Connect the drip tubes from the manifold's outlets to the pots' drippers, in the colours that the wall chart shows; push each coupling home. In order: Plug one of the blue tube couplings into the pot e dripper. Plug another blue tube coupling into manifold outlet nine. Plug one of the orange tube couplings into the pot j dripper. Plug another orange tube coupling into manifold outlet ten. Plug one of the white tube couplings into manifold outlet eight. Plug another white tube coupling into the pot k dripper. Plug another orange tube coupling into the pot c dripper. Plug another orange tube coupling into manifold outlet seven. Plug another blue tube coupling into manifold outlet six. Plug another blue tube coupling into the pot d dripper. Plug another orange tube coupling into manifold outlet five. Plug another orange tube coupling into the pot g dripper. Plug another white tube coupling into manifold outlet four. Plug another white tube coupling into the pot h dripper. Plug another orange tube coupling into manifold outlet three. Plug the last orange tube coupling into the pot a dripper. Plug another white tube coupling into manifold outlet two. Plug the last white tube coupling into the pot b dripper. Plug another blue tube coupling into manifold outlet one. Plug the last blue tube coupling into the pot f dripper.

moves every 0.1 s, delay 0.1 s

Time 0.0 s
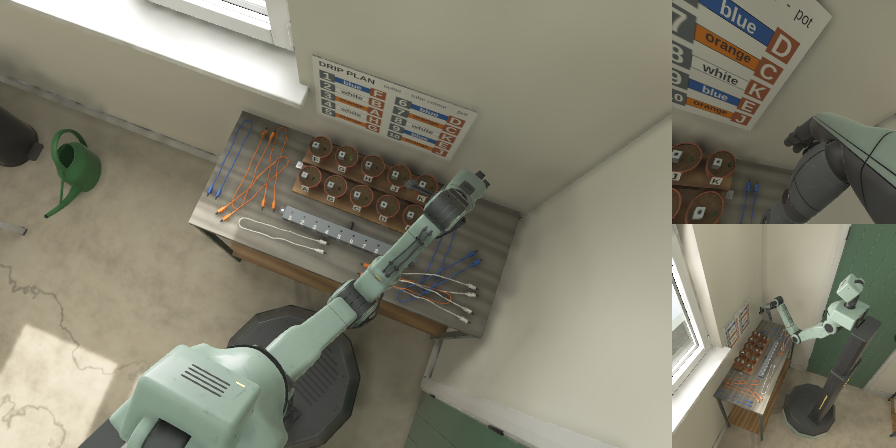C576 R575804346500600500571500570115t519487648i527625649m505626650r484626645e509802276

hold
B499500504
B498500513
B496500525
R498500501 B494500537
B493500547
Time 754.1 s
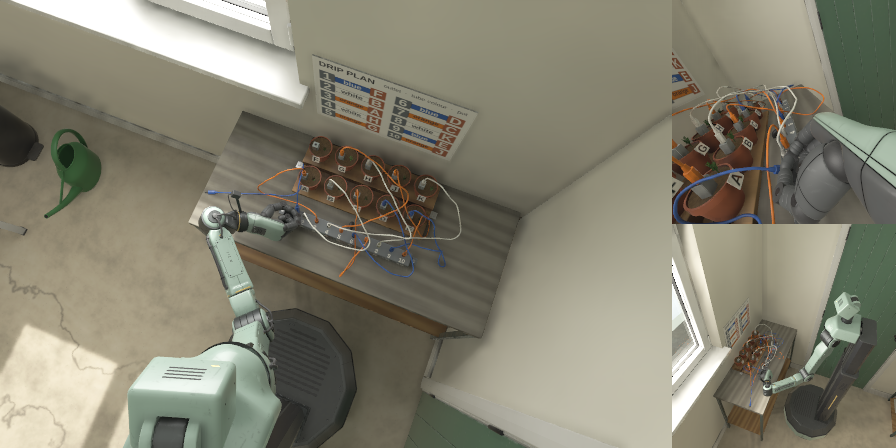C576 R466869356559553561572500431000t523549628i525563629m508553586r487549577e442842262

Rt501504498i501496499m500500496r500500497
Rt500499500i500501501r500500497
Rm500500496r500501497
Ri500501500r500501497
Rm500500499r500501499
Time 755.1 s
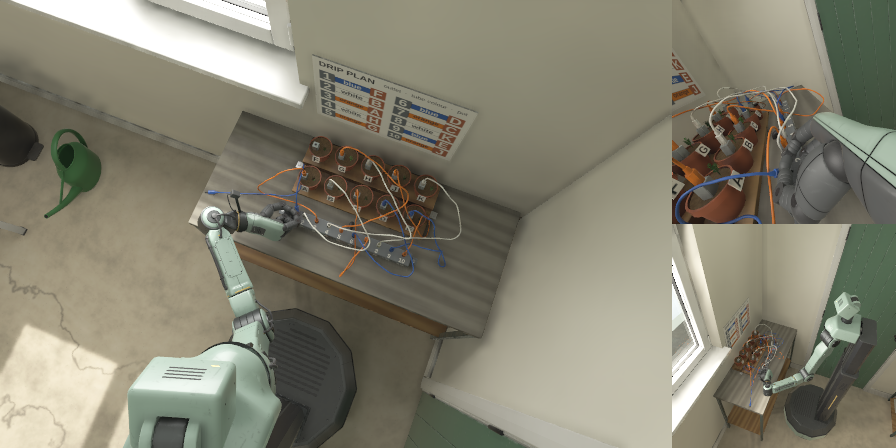C576 R465868356559553561572500431000t523549627i528562629m508553581r487550572e442842262

R500500500t500501499i498499499r500501497
R499497499t500498501i500502501m500500497r500501497
R498493498i500502501m500501499r500501499
R497488496t501498500m500500502r500499502
R495483495t501501499i500499499m500500504r500499504
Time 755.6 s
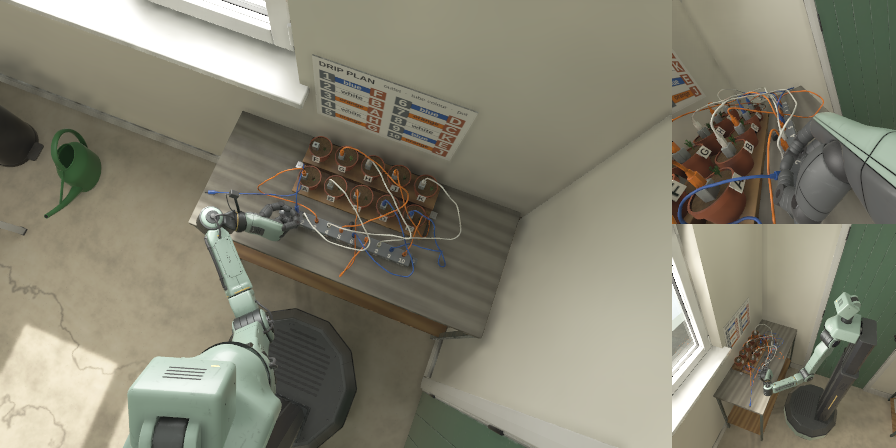C576 R465866355559553561572500431000t521547627i526564630m508553577r487551568e442842262

R493479492t502508496i501492495r500499503
R491478491500499500500t502512494i502489493
R488483493499495501500t501505497i501496497m500500502r500499502
R485490498497490502500t500492500i498507500m500499506r500499505
R482493500497487504500t499483504i494518503m500500507r500499507
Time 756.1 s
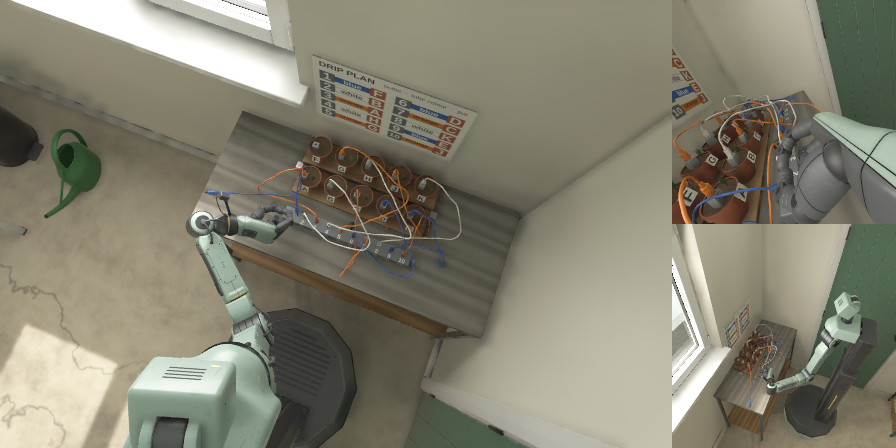C576 R459856352554555564576501435000t522549626i530562628m508553581r487550573e442842259

R481492501496486505500t499482505i496518503m500500507r500499506
R479490501495485506500t499489502i497512502
R479489501495485507500t500497499i498504500
R479489501495485507500i499500500
R479489501495485508500
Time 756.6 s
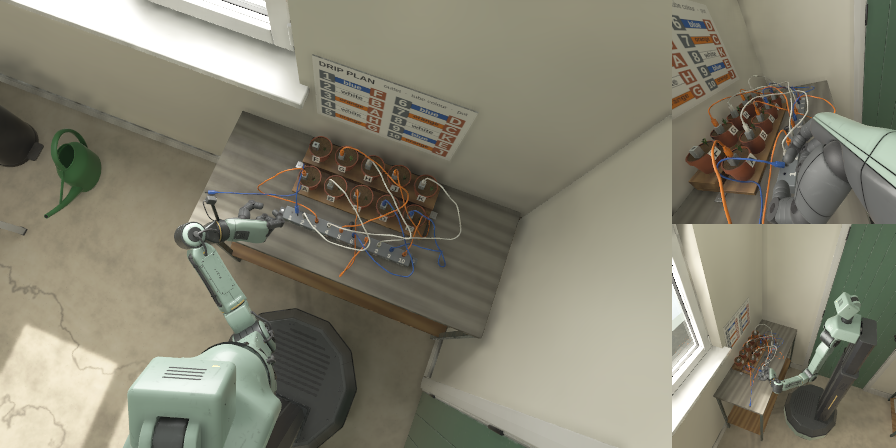C576 R447851352529565570591505458015t522532629i524581631m508553589r487548579e443844254

R480488501494485508500i500499500
R480488502494485507500t500501500
R480489502495485507500
R480491502495484507500i500499499
R481492503495484505500
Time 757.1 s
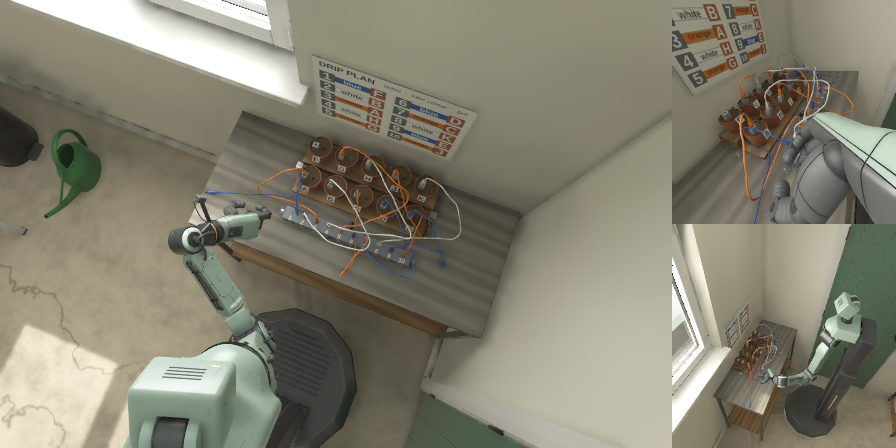C576 R434845353499575566598516484014t522533628i523580631m508553589r487548579e442844253

R482492503496484504500
R482494504496483504500
R482496505497483503500
R482498505497483501500
R482500505497482500500
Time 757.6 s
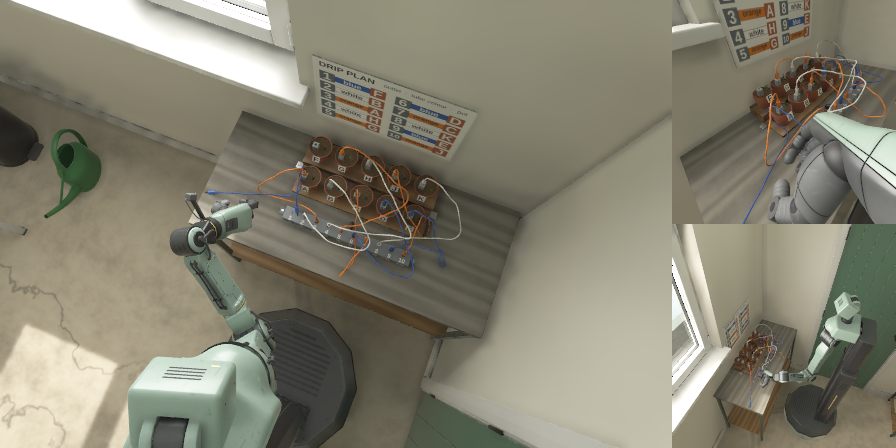C576 R422842355474579556597522514013t522534628i523579630m508553589r487548579e442843255

R483502507498482500500
R484504508499483499500
R485507508499483498500
R485509508499483497500
R485510509500483497500
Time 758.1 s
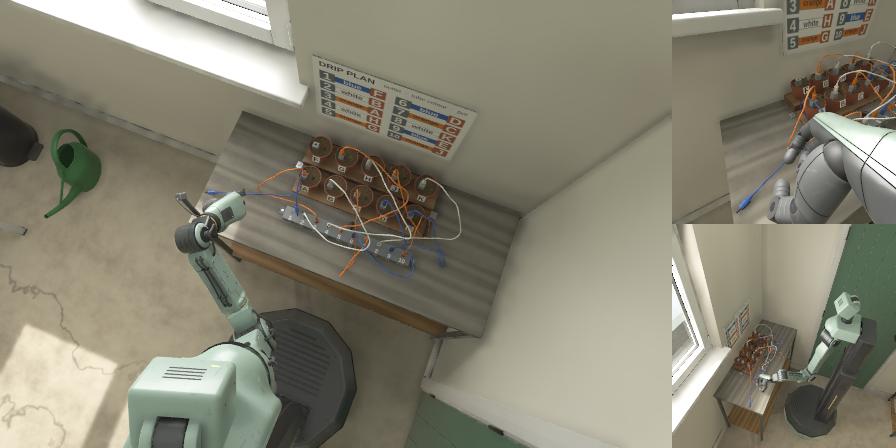C576 R412845359459582540586520547013t522534628i523579630m508553589r487548579e443843255

R486511510500483497500
R488513510500483496500
R488513510501483496500
R488514510501483496500
R490514510501483496500
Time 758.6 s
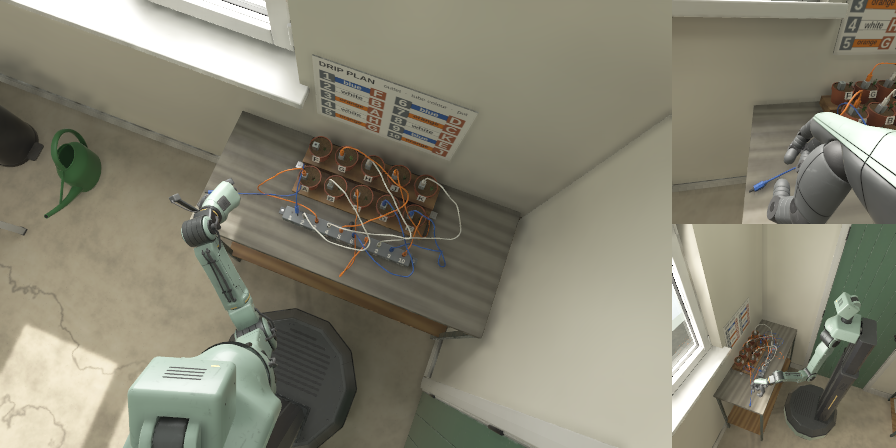C576 R404852363455585526569514571013t522534628i523579630m508553589r487548579e443843256

R491514511501484496500
R492514511501484495500
R495514511501483495500
R497514511501483496500
R499514510502484496500
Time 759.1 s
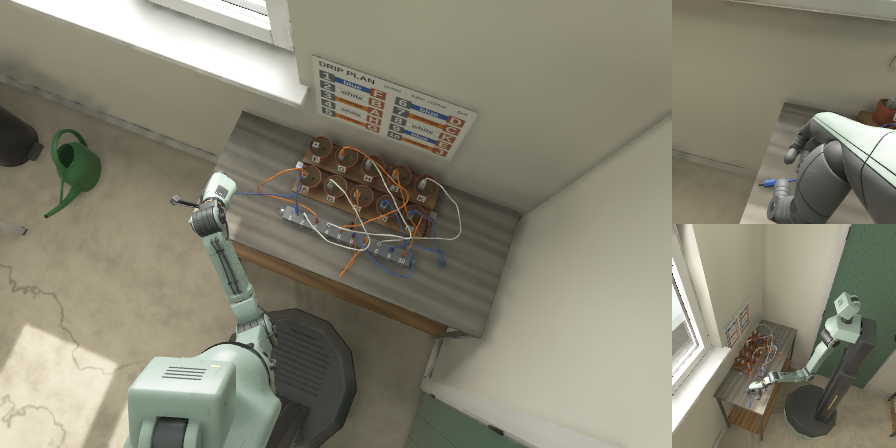C576 R400860369457589511540508591013t522534628i523579630m508553589r487548579e444843259

R501513509502484496500
R503513508502483496500
R505512508502484497500
R507511506503486498500
R508510504503488498500
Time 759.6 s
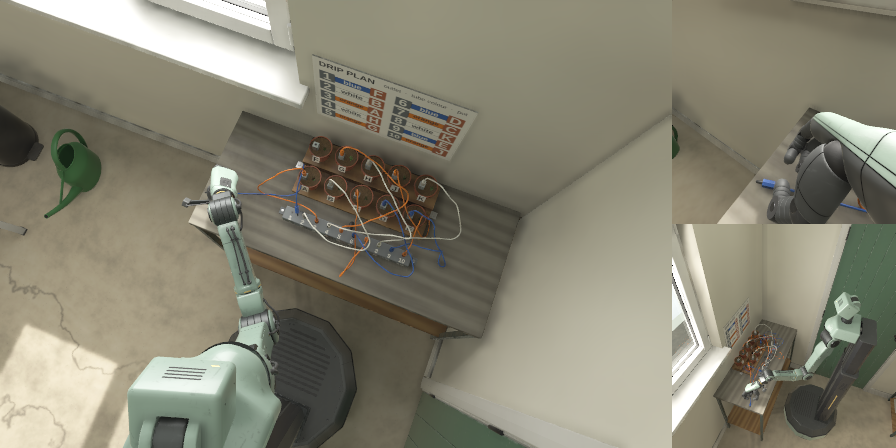C576 R401867373461592503514503599013t522534628i523579630m508553589r487548579e446842262

R507509501502491498500
R506506501501493499500
hold
hold
hold
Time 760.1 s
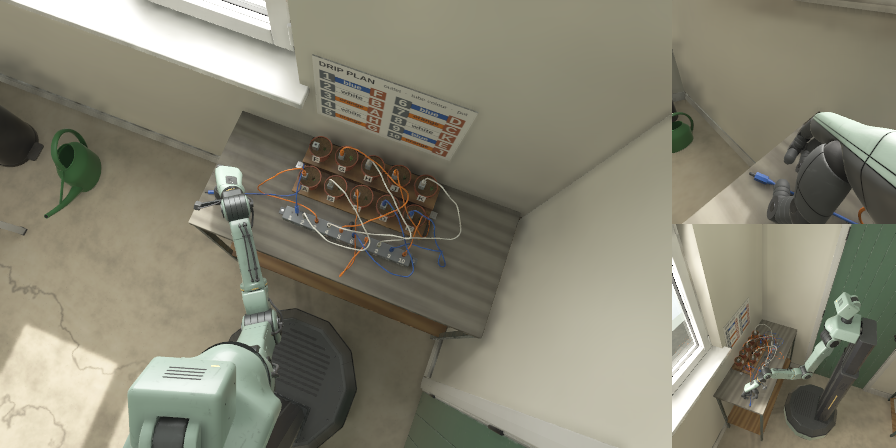C576 R404870374462593500500500600013t522534628i523579630m508553589r487548579e448842263

hold
R495505500500499500500
R489511500
R486515500501499500500
R486518500
R490518500
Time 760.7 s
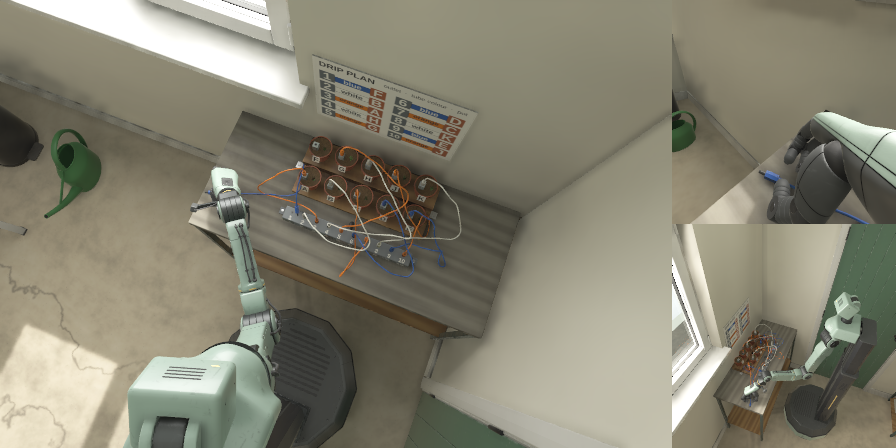C576 R400875374463593500499500600013t522534628i523579630m508553589r487548579e447842262

R496516500500500500500
R500513500
R500509500
hold
R500504500t500500501
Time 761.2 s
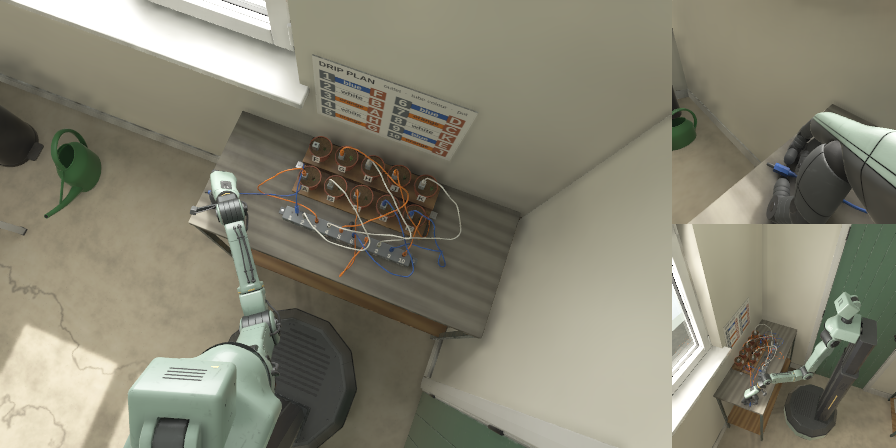C576 R398881374462593500498500600013t522534628i523579630m508553589r487548579e446842262

R500504500t500503500i500497499m500500499r500500499
Rt501506499i501494498m500500496r500500496
Rt500509498i501491497
Rt500508498m500500496r500500496
Rt500506499i501495499m500500496r500500497
